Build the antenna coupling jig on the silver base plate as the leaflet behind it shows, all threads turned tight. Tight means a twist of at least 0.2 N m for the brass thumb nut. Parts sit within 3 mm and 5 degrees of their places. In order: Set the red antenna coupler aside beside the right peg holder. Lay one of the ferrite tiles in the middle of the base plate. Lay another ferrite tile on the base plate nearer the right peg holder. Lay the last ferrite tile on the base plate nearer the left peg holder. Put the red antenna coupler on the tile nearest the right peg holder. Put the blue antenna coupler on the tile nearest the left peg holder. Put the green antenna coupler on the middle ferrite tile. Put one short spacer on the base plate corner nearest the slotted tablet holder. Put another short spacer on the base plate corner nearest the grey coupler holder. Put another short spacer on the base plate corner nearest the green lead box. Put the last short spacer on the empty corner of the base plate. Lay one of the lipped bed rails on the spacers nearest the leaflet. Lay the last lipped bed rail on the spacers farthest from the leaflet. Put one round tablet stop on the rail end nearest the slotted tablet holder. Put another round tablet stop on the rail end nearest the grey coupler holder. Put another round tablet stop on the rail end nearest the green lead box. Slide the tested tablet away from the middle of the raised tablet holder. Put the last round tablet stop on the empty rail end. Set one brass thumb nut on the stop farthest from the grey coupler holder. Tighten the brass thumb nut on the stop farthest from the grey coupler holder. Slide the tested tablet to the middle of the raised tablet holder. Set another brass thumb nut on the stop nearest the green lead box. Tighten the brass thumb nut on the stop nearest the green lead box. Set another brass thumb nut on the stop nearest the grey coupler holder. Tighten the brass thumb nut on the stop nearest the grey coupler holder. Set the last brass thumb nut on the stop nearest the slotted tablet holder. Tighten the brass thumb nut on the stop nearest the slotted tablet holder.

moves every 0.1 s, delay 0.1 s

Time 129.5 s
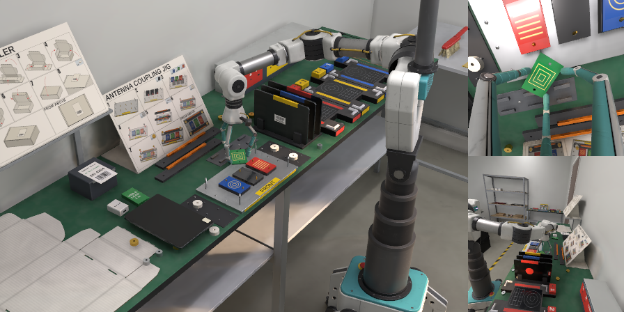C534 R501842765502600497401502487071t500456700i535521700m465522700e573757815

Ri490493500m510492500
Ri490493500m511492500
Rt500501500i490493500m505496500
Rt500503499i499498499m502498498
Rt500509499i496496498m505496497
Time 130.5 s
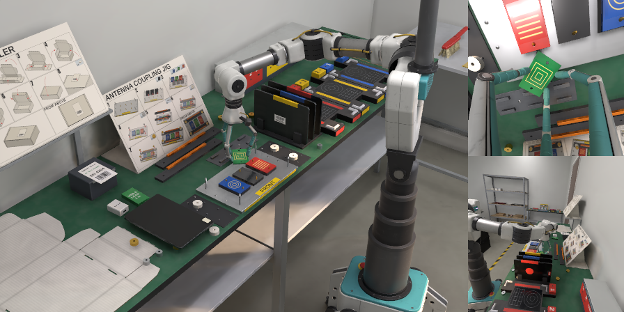C534 R500842765502600497401502487052t500456699i523515698m479514698e573757815

R501500499
R501499499
hold
R501498499
hold
R500497499
R500495498
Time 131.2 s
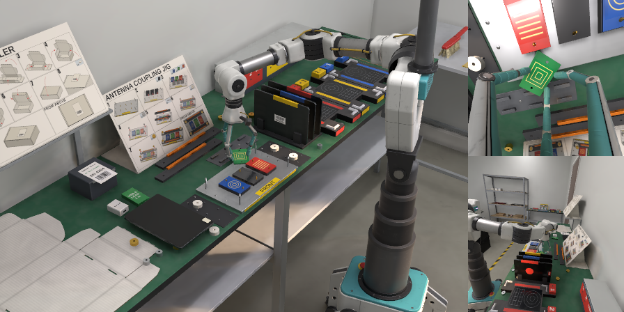C534 R501841765502600497401502487050t500455699i521515699m481514699e573757815

R500492498
R500490498
R501488499
R501486499
R501487499
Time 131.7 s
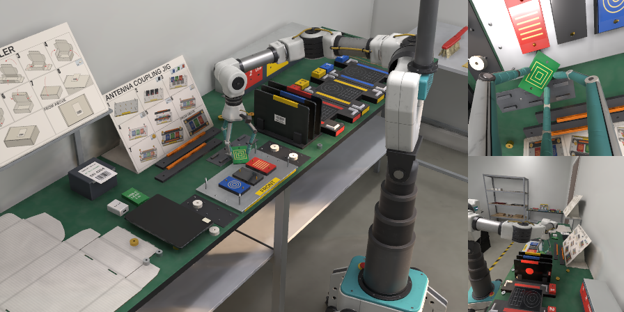C534 R500838765502600497401502487045t500458699i520512698m482512698e573755815

Rt500507499i495497499m505496499
hold
Rt500503501i501500502m496502502
Rt500505501i504502502m494503502
Rt500510501
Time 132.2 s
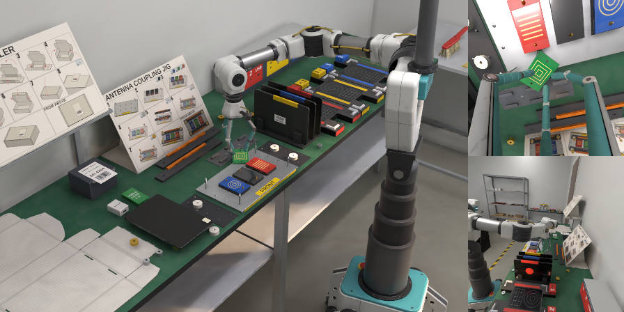C534 R500836765502600497401502487038t500465699i518511699m483510699e573754816

Rt500502500i500500499m499500500
Rt500502499i494496498m506497498
Rt500499500i506503500m494503500
Rt500495501i512507501m488507501
Rt500488501i517510501m482510501
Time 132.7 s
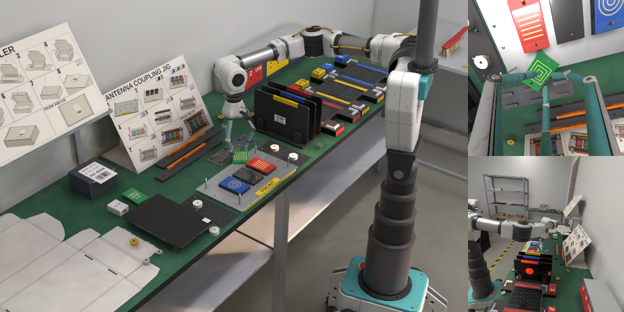C534 R500836765502600497401502487044t500469700i524514699m476514699e573754816

Rt500484500i516509500m484509500
Rt500486500i513508500m487508500
hold
hold
hold
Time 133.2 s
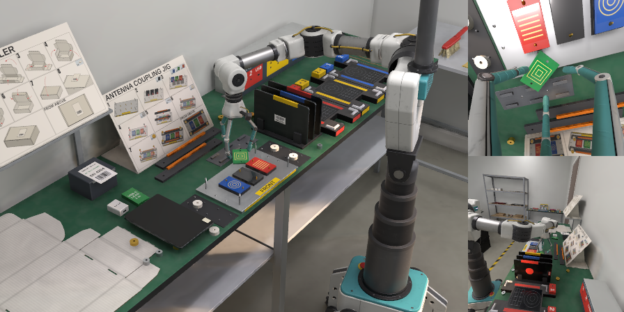C534 R501836765502600497401502487085t500451700i542524700m458525700e573754816

R501497499
R501490499
R500483499
R500480499
R500482499
R501486499501500499500
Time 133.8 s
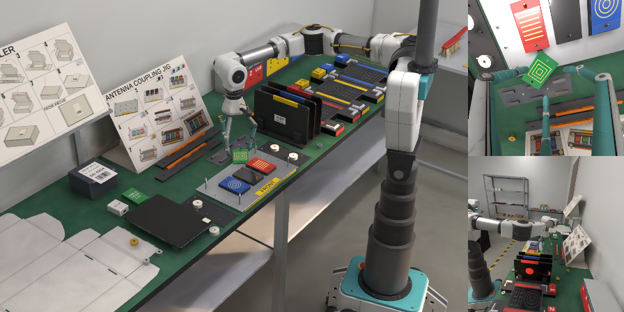C534 R500832765502600497401501487085t500451700i542525700m458525700e573752816

R501490500
R500493500
hold
R500497500
hold
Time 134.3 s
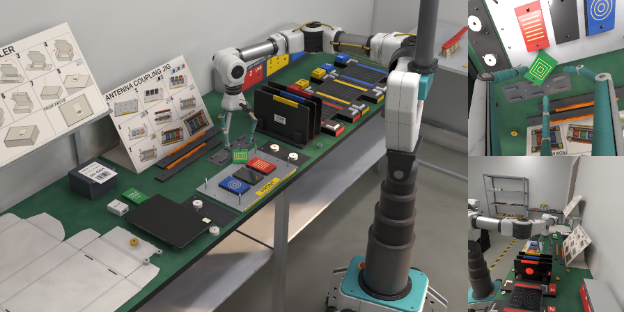C534 R500828765503600498401502487085t500451700i542525700m458525700e573750816

hold
hold
R502506501501503500500t500501500i498499500m502499500
R503514502501505500500t500506499i493496499m507495499
R505522503502508500500t500501500i499499500m501499500
R505526503502509500500
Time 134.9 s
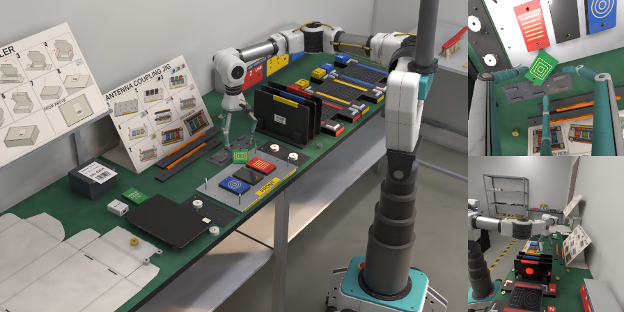C534 R501830766503600499401503490080t500453700i540523699m460523699e573750816

R504525501t500498500
R503523500
R501518499
R501514499
hold
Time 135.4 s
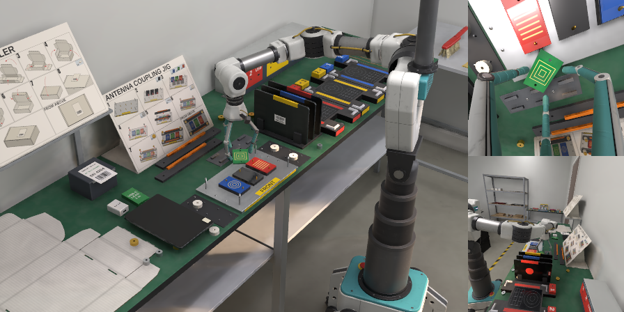C534 R502840767503600500400503498081t500453699i541523700m459523700e573755816

hold
hold
hold
R501500499
hold
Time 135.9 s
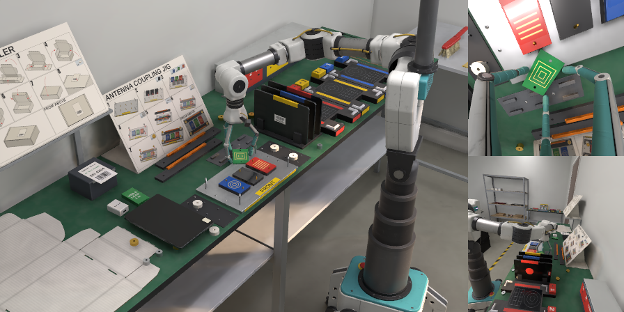C534 R502842767503600500400503498081t500453699i541523700m459523700e573756816

hold
hold
hold
Rt500503500i498499500m503499500
Rt500508500i493496500m507496500
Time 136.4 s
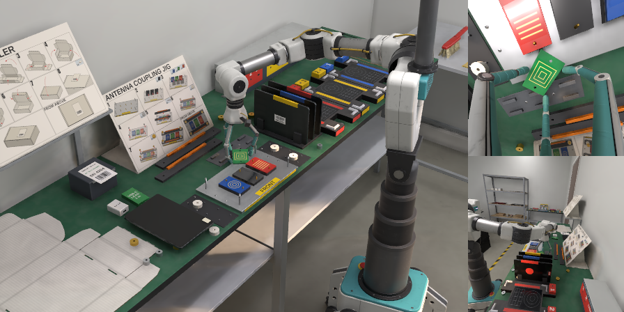C534 R502842767503600500400503498080t500453699i540523700m460523700e573756816

Rt500512500i490494500m510494500
R500500498t500499500i490494500m510494500
Ri490493500m510493500
Ri490492500m510492500
R501500499i489492499m511492499
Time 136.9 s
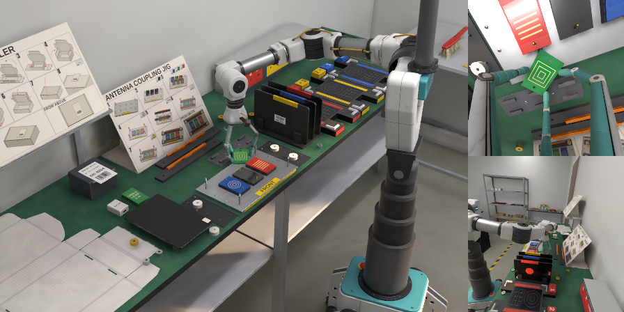C534 R502842767503600500400503498065t500451700i529519700m472518700e573756815

Rt500505500i498497499m502498499
Rt500510499i497495498m502498498
Rt500509499m500498498
Ri497493498m501496499
hold
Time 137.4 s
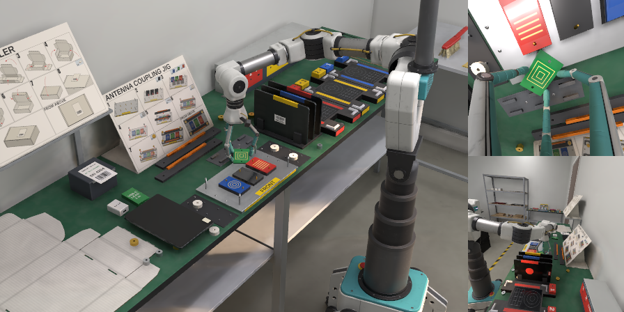C534 R502842767503600500400503498061t500452699i527519699m475517699e573756815

hold
Ri498492499m500496500
hold
R500499499
R501498499
hold
R501497499
R501498499t500507500i493495499m507496499
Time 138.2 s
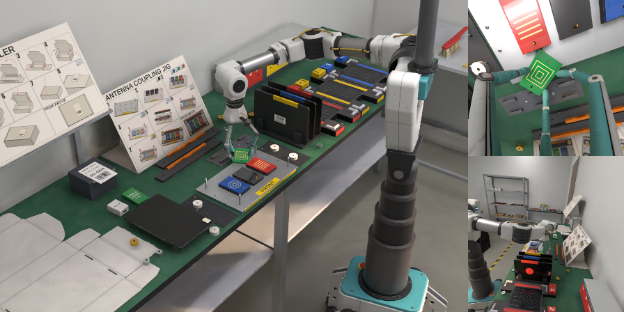C534 R502842767503600500400503498058t500455699i527516699m474515699e573756816

R501497499
R501496499
R500494499
R500491499
R500489499
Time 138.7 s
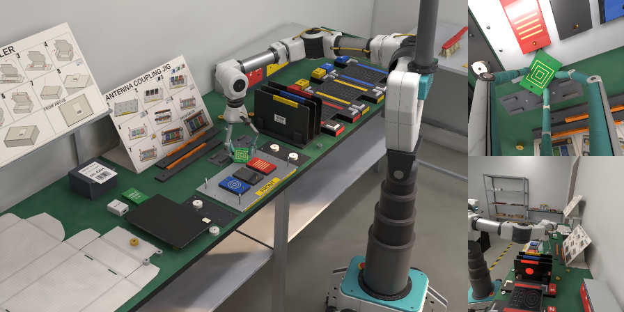C534 R502840767503600500400503498052t500456699i522515699m478515699e573755816

R501487499
R501486499
R501489498
hold
hold
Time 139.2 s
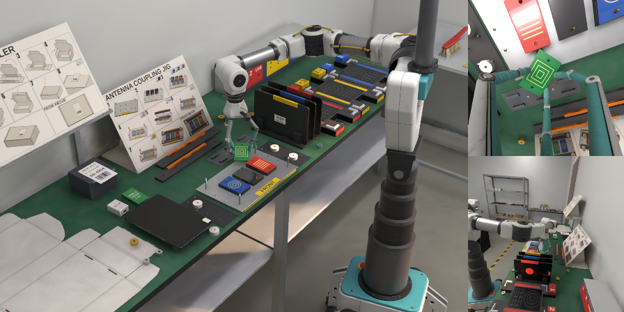C534 R502836767503600500400503498046t500459699i521512698m479513699e573753816

R500498499t500507500i496497500m505496499
Rt500506499i495497499m505497499
Rt500500501i502501502m498501502
Rt500503501i503502502m496502502
Rt500509501
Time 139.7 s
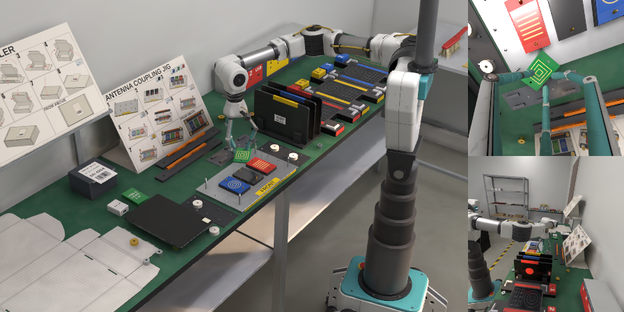C534 R502836767503600500400503498040t500465700i520511699m481511699e573753816

Rt500512500
Rt500502499i495497498m505497498
Rt500501500i502501500m498501500
Rt500494500i508505500m492505500
Rt500490501i514508501m486508501
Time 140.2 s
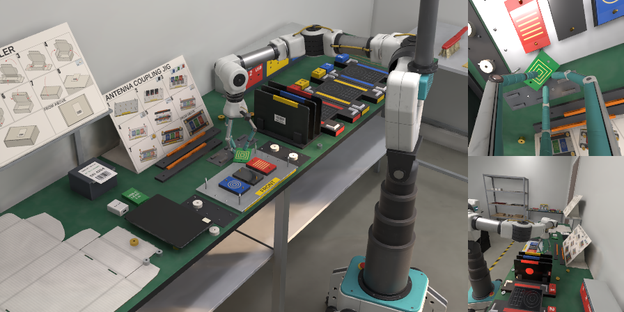C534 R502836767503600500400503498035t500474699i520511699m481511699e573753816

Rt500485500i515509500m485509500
Rt500484500i515508500m485509500
Rm490506500
Ri505503500
hold
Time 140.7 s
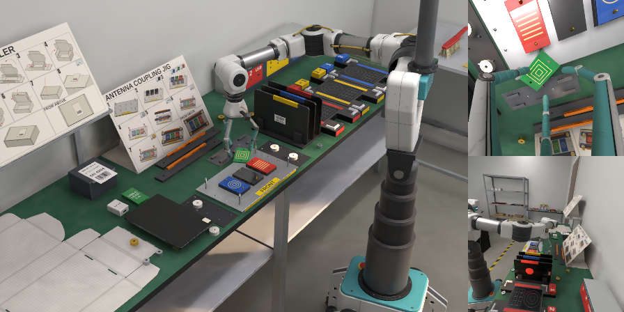C534 R502836767503600500400503498080t500453700i541523699m460523699e573753816

hold
R501494499
R501487499
R500482499
R500481499
R500485498
R501488498500500499500
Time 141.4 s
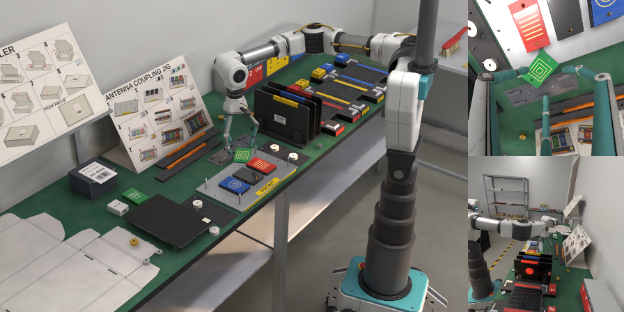C534 R502831767503600500400503498081t500453700i541524699m459524699e573751817

R501491498
R500493499
hold
hold
hold
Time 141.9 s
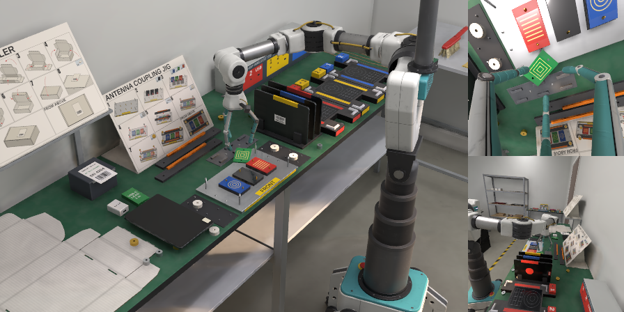C534 R502828767504600500400504498081t500453700i541524699m459524699e573750817

R503505500500505501500t500499500i501501500m499500500
R506512501501509502500t500498500i502501500m498501500
R508520502501513503500
R508523501500514503500
R505524500500511502500
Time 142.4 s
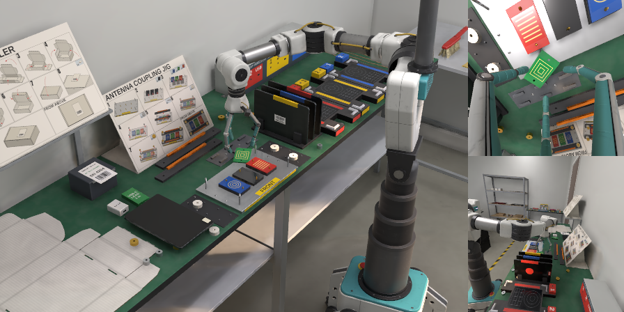C534 R503832767501600500400501507085t500451700i542525699m458524699e574751818

R503522500
R501518499
R501514498
hold
hold
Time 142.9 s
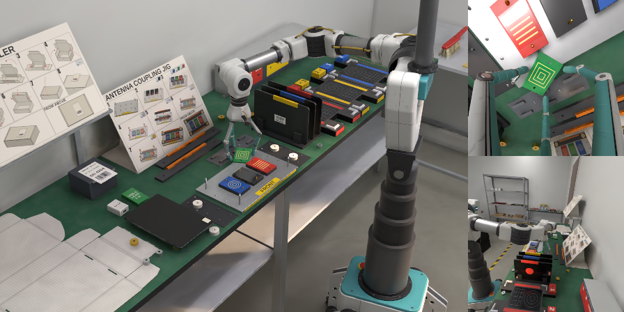C534 R504841768500600500401500515085t500451700i543525699m457525699e576756819

R500500499
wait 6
R501498498
hold
hold
hold
R500500499
hold
hold
hold
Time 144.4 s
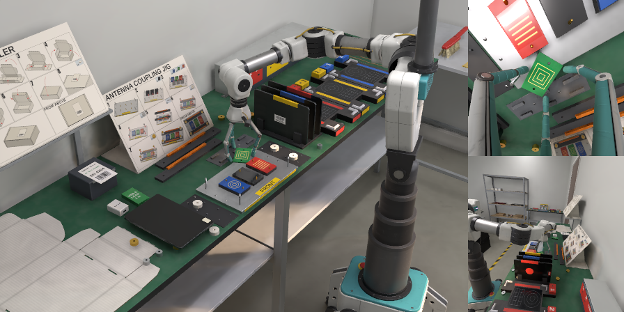C534 R504842767500600500401500515085t500451700i543525699m457525699e576756819

hold
R501500499
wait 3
Rt500503500i498499500m502499500
Rt500508500i493496500m507496500
Rt500512500i490494500m510494500
